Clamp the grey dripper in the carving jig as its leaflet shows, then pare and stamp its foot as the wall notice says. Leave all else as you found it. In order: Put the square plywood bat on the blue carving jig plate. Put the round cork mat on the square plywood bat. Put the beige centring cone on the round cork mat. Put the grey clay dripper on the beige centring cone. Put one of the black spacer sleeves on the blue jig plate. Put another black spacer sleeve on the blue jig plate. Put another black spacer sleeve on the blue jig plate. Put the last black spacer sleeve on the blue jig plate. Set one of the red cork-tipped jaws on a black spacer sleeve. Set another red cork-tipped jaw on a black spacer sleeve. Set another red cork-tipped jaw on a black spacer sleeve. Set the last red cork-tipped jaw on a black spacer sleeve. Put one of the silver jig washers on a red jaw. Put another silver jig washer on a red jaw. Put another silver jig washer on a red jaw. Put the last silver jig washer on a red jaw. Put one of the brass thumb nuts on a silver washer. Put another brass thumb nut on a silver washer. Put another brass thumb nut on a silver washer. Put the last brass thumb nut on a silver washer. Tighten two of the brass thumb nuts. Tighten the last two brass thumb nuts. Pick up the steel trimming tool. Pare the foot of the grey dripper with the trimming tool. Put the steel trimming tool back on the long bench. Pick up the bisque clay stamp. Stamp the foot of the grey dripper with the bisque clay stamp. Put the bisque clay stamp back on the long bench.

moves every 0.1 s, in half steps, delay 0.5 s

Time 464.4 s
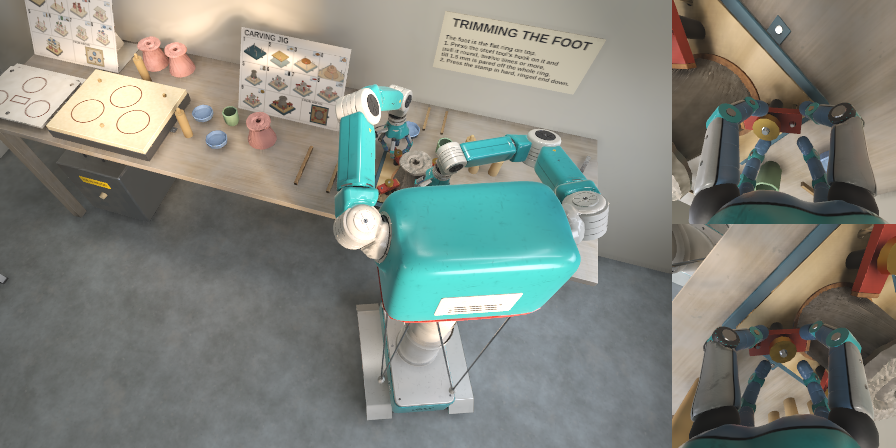C559 R576793458491599515524488596049t500469623i531500623m500531623r469500623e651749465 L553793503507599488405510529049t500531623i531500623m500469623r469500623e514703458

L498498502507604487500
L496498499505606487500
L494498499506606489500m500505499
L494498499507606487500m500507499
L496496499507606487500m500510498
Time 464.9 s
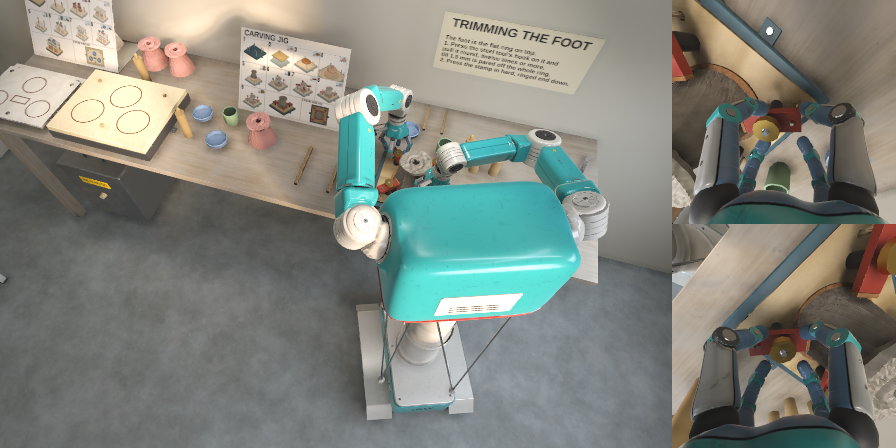C559 R576793458491598515524488596049t500469623i531500623m500531623r469500623e651749465 L553793503506599488413512548050t500531623i531500623m500468623r469500623e514704458

L496496501507606487500m500510498e487512502
L500498500507606487500m500508498
L500498498507606487500m500504499
L500498498507606487500m500499501
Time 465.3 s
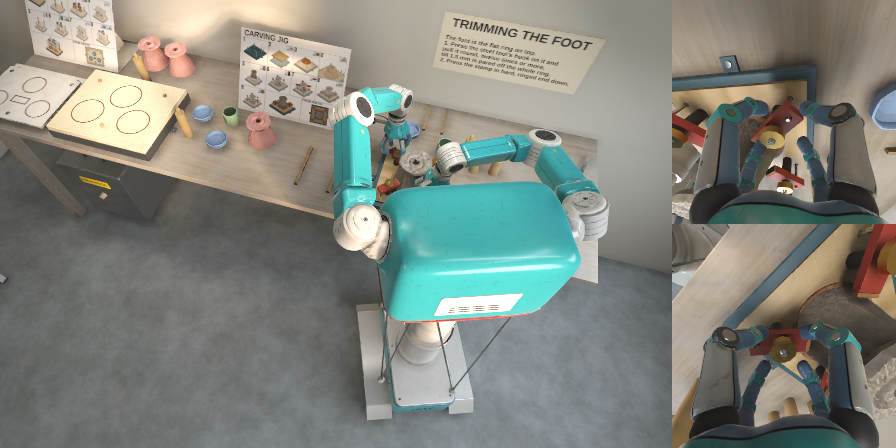C559 R576793458491598515524488596049t500469623i531500623m500531623r469500623e651749465 L553793503507599488473514595056t500531623i531500623m500462624r469500623e510708459

L497498495506606489500m500497501
L495496497506608489500m500497501r505500499
L492498498506608489500
L496498501505606487500r509500498
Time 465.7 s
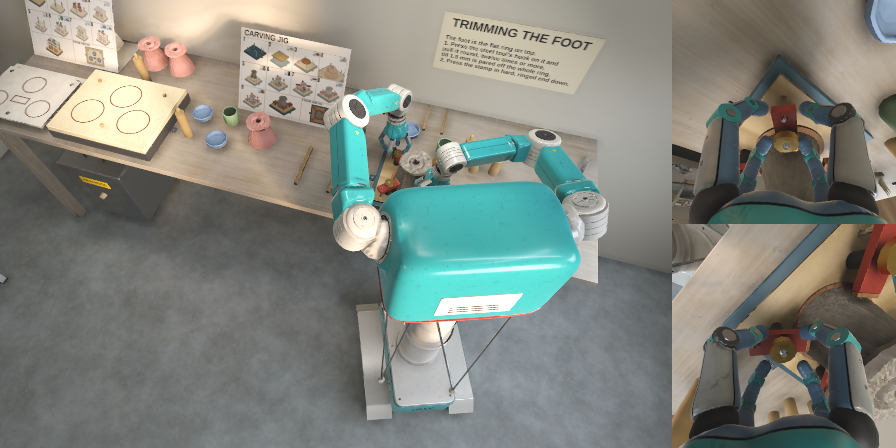C559 R576793458491599515524488596049t500469623i531500623m500531623r469500623e651749465 L553793504507599488549508587046t500531623i531500623m500472622r468500623e507711459

L498498500505598487500m500499500r510500498
L506494489502560490500r508500498e494500499
L511492478499516496500r505500499
L513492474496494499500r499500500
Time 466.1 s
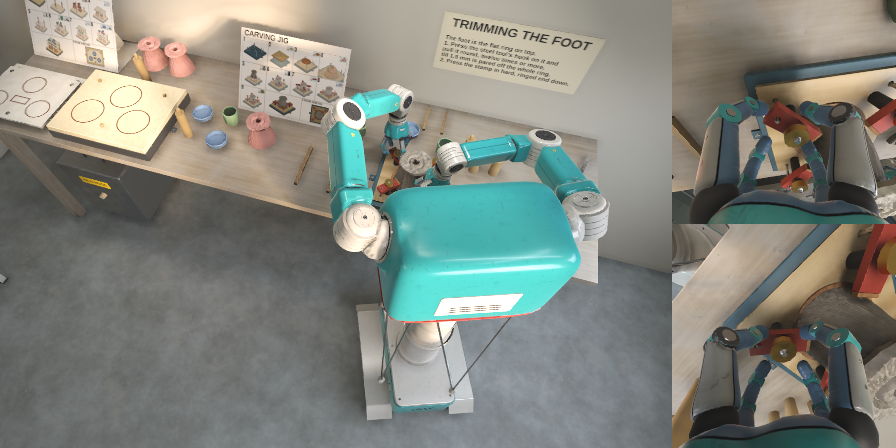C559 R576793458491598515524488596049t500469623i531500623m500531623r469500623e651749465 L553793503506599488596497527048t500531623i531500623m500470623r462500624e504714459

L511496478496490497500r497500501
L507496487
L501496494
hold
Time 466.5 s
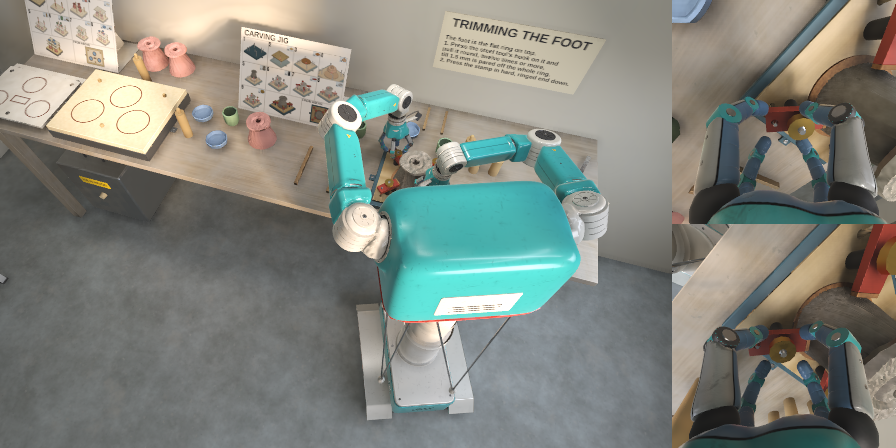C559 R576793458491598515524488596049t500469623i531500623m500531623r469500623e651749465 L554793501507599487596489473049t500531623i531500623m500469623r472500622e502716459

Lr499500500
R500496498500496500500t500504500i495500500m500496500r504500500 L500498498500498500500t500496500i496500500m500504500r504500500
R500498498500486500500t500512500i488500500m500488500r511500500 L500498500500486500500t500488500i489500500m500512500r512500500
R500498498500474500500t500512500i487500500r511500500 L498498500500474500500t500488500i489500500
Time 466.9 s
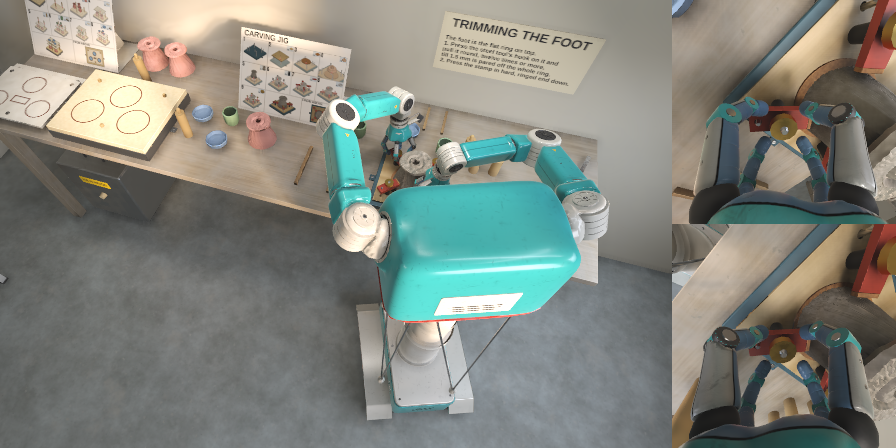C559 R576793458491599515524488596049t500469623i531500623m500531623r469500623e651749465 L555792498509598485597488478049t500531623i531500623m500469623r469500623e501715459

R500498498500468500500t500512500i487500500m500488500r512500500 L498496500500468500500t500488500i494500500m500512500r512500500
R500498498500470500500t500503499i495500498m500496499r504500499 L496498497500470500500t500499499i495500498m500503499r503500499
R500498498500480500500t500510495i486500492m500486493r514500493 L495498497500480502500t500494495i484500492m500513493r512500493
Rt500518489i475500483m500475484r525500484 Lt500487490i471500484m500525484r523500485
Rt500523486i469500478m500469479r531500479 Lt500481488i464500478m500533478r529500480
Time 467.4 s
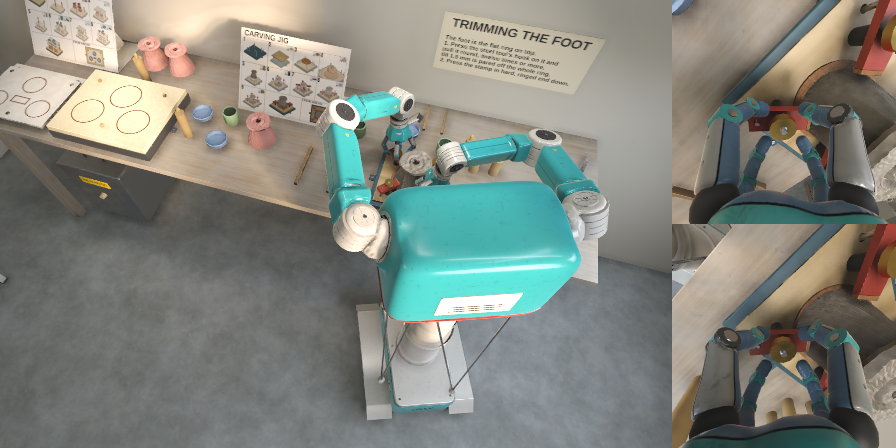C559 R576793458490599514517488598037t500475623i526500624m500526623r474500623e652748465 L555792499510598486598487484037t500525623i528500624m500474623r475500623e500715459

Ri470500480r529500481 Lt500485491m500532479
Rt500521487m500471481
R500494498502504500500 L492496498500502500500t500485491i477500486
R500494498502524500500 L494496499500522502500i478500487m500530481
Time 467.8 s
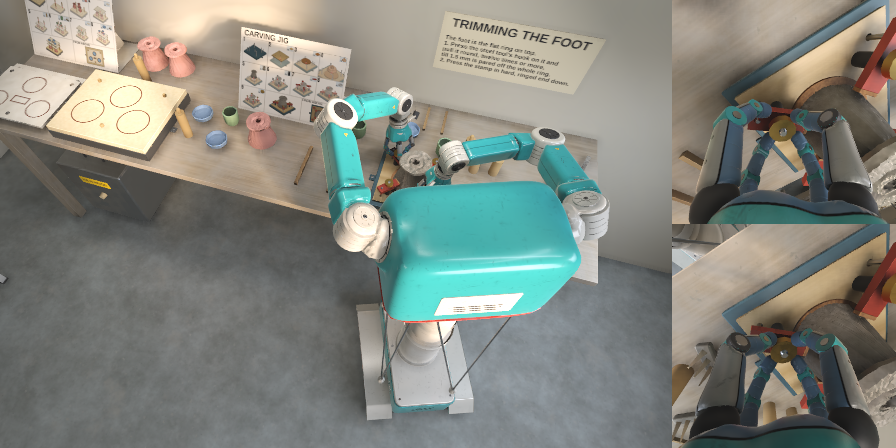C559 R576793458488599512500488599025t500481623i519500622m500519622r481500622e654747465 L556792499513598488599487501027t500517621i527500624m500477623r481500622e499714458

R500494498500546500500e487502502 L494496499500544502500
R498494498500558500500 L494496499500556502500m499530481
R498494500500560500500 L494496501500560500500
R498494500502560500500 L494496501500560500500m499530481
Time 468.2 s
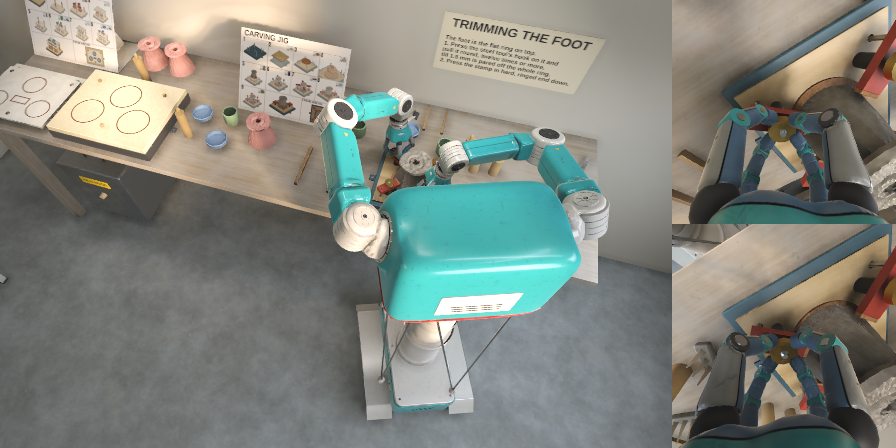C559 R576793458488599512500488599022t500482622i518500622m500518622r482500621e654747465 L556793499513598488599487501023t500516620i518500620m500479622r482500621e499714458

R498494500502554502500 L494496501500556502500m498530481
R500494500500534502500 L496496501500536502500m498530481
R500494500500514500500 Li478500488m498530481
Lm498531481
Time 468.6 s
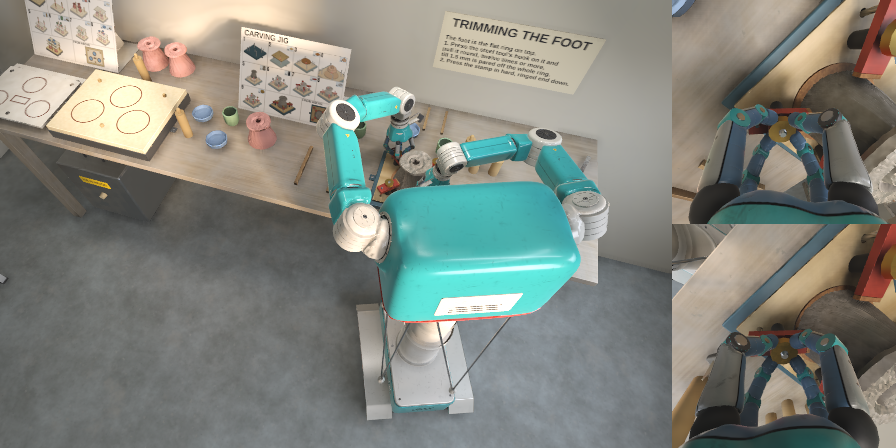C559 R576793458492599515527488596022t500482622i518500622m500518622r482500621e651748465 L556793499509598485596488475023t500515620i518500620m500479622r482500621e501716459

Lm497531481
Rt500516492i477500487m500477487r522500488 Lt500488493i483500492m498524487r521500487
Rt500506498i492500497m500492497r508500497 Lt500496498i494500498m499509497r508500497
Rt500499500i501500500m500501500r499500500 Lt500501500i501500500m500499500r499500500
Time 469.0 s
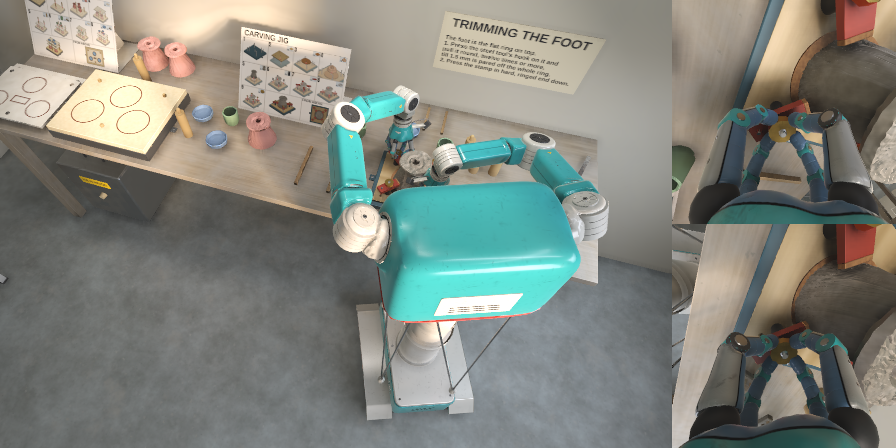C559 R576793458497599516558488580022t500483622i517500622m500518622r482500621e648751464 L556793498503598483581488443024t500515620i518500620m500478622r482500621e504718459

Rt500498500i502500500m500502500r498500500 Lt500502500i502500500m500498500r498500500
Rt500497499i503500499m500503499r497500499 L494496501500502500500t500503500i503500500m500498500r498500500
Rt500497499i503500499m500504499r497500499
Ri503500500m500503500 Lr500500499
Ri503500500m500503500r498500500 Lt500499499
Rt500498501i504500501m500503501r498500501
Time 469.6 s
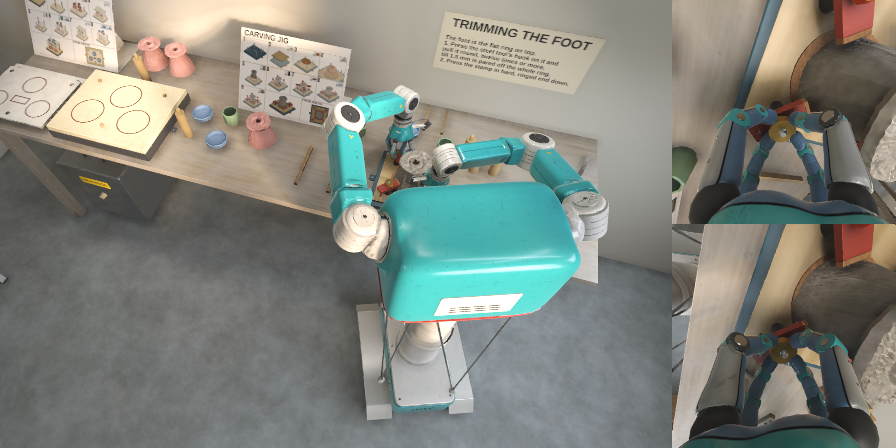C559 R576793458498599517559488580024t500481622i518500622m500519622r481500622e648751464 L556793498503598483581488442026t500517620i519500621m500477623r481500622e504718459

Rt500497501i504500501m500503501r497500501 Lt500498499
R501494496m500503501r497500501 L500494500
R501474494t500498501i502500501r498500501e500464512 L500480500t500497499
R504446493e500434520 L498458502i499500499e498472498
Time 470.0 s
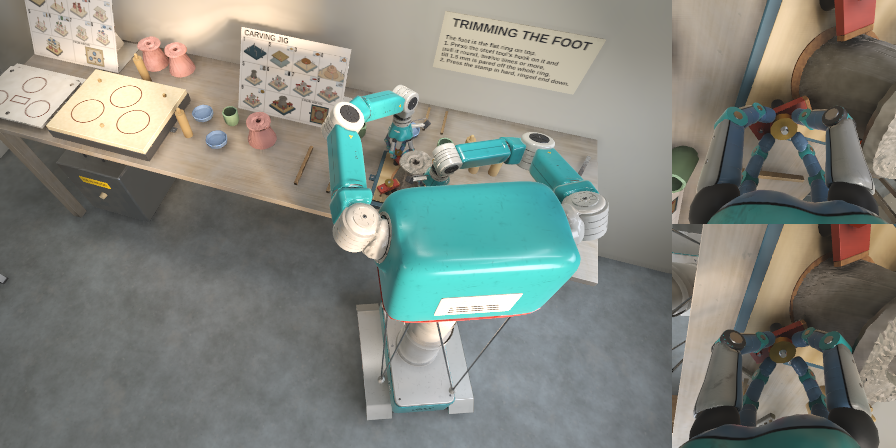C559 R576793458498599517560488579032t500477622i522500622m500522622r477500621e648751464 L555792499503598483580487442032t500521621i522500621m500476622r479500622e504718459

R510416492r499500501e503406523 L497434505t500499500i499500500r498500501
R523402488e516392520 L496420507502500500500t500504502i502500501m500499500r497500501
R563420492498500500500e559418510 L500416502510500502500t500506503i504500502r496500502
R603450496496500499500 L501420494518500504500t500507503i504500502m500498501
